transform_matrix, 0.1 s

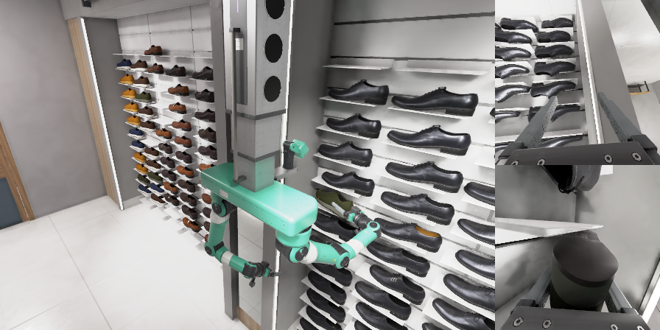R 564 -80 1264, 35 93 4, -93 35 1, 62. L 219 72 918, 82 8 -57, -9 100 1, 80. Base. Camera -676 -688 2041, 62 68 -39, 73 -68 0
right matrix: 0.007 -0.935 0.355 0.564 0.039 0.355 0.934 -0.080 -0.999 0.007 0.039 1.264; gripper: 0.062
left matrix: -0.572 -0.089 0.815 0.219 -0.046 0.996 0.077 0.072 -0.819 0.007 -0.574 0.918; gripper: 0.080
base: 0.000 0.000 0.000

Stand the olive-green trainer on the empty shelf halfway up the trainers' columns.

right matrix: 0.021 -0.935 0.354 0.564 0.074 0.355 0.932 -0.079 -0.997 0.007 0.077 1.269; gripper: 0.054
left matrix: -0.571 -0.089 0.816 0.220 -0.046 0.996 0.077 0.072 -0.820 0.006 -0.572 0.918
